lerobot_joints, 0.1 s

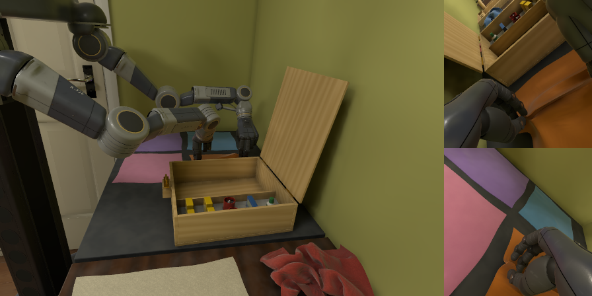R joints -21 59 -61 40 80 -60 -60, 438 224 23, 0 0 -100, -26 97 0, 5, tips 17 35 123, 23 64 124, 6 46 125, -10 43 56, -22 41 51. L joints 19 56 -3 33 40 -91 -93, 608 268 46, 0 -1 -100, -26 97 -1, 0, tips 16 -44 122, 24 -55 125, 5 -54 124, -10 -43 56, -22 -42 51. Torso joints 564. Base. Camera 579 -656 469, -5 91 -40, 100 8 5
{"right_j1.pos": -20.8, "right_j2.pos": 58.6, "right_j3.pos": -61.2, "right_j4.pos": 40.0, "right_j5.pos": 80.5, "right_j6.pos": -60.1, "right_j7.pos": -60.2, "right_grip.pos": 5, "right_thumb_x.pos": 16.7, "right_thumb_y.pos": 35.2, "right_thumb_z.pos": 123.4, "right_index_x.pos": 23.2, "right_index_y.pos": 63.9, "right_index_z.pos": 124.1, "right_middle_x.pos": 6.5, "right_middle_y.pos": 46.2, "right_middle_z.pos": 125.1, "right_ring_x.pos": -10.4, "right_ring_y.pos": 42.7, "right_ring_z.pos": 55.9, "right_little_x.pos": -21.9, "right_little_y.pos": 41.4, "right_little_z.pos": 51.0, "left_j1.pos": 19.4, "left_j2.pos": 55.8, "left_j3.pos": -2.5, "left_j4.pos": 33.2, "left_j5.pos": 39.5, "left_j6.pos": -90.9, "left_j7.pos": -93.0, "left_grip.pos": 0, "left_thumb_x.pos": 15.7, "left_thumb_y.pos": -44.3, "left_thumb_z.pos": 122.3, "left_index_x.pos": 23.6, "left_index_y.pos": -55.4, "left_index_z.pos": 125.3, "left_middle_x.pos": 5.3, "left_middle_y.pos": -53.5, "left_middle_z.pos": 124.1, "left_ring_x.pos": -9.8, "left_ring_y.pos": -43.4, "left_ring_z.pos": 55.8, "left_little_x.pos": -22.3, "left_little_y.pos": -41.6, "left_little_z.pos": 50.7, "t1.pos": 563.7, "forward.pos": 0.0, "left.pos": 0.0, "turn_left.pos": 0.0}

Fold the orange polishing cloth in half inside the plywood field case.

{"right_j1.pos": -20.1, "right_j2.pos": 58.9, "right_j3.pos": -61.3, "right_j4.pos": 41.4, "right_j5.pos": 80.1, "right_j6.pos": -60.9, "right_j7.pos": -59.0, "right_grip.pos": 0, "right_thumb_x.pos": 16.3, "right_thumb_y.pos": 40.8, "right_thumb_z.pos": 121.8, "right_index_x.pos": 23.2, "right_index_y.pos": 64.3, "right_index_z.pos": 124.0, "right_middle_x.pos": 5.8, "right_middle_y.pos": 42.0, "right_middle_z.pos": 122.9, "right_ring_x.pos": -10.2, "right_ring_y.pos": 42.3, "right_ring_z.pos": 56.0, "right_little_x.pos": -21.4, "right_little_y.pos": 41.4, "right_little_z.pos": 50.9, "left_j1.pos": 19.4, "left_j2.pos": 55.8, "left_j3.pos": -2.5, "left_j4.pos": 33.2, "left_j5.pos": 39.5, "left_j6.pos": -90.9, "left_j7.pos": -93.0, "left_grip.pos": 0, "left_thumb_x.pos": 18.0, "left_thumb_y.pos": -61.9, "left_thumb_z.pos": 113.8, "left_index_x.pos": 20.9, "left_index_y.pos": -42.9, "left_index_z.pos": 120.2, "left_middle_x.pos": 5.1, "left_middle_y.pos": -43.8, "left_middle_z.pos": 119.0, "left_ring_x.pos": -9.9, "left_ring_y.pos": -43.6, "left_ring_z.pos": 55.6, "left_little_x.pos": -22.0, "left_little_y.pos": -41.6, "left_little_z.pos": 50.7, "t1.pos": 563.7, "forward.pos": 0.0, "left.pos": 0.0, "turn_left.pos": 0.0}
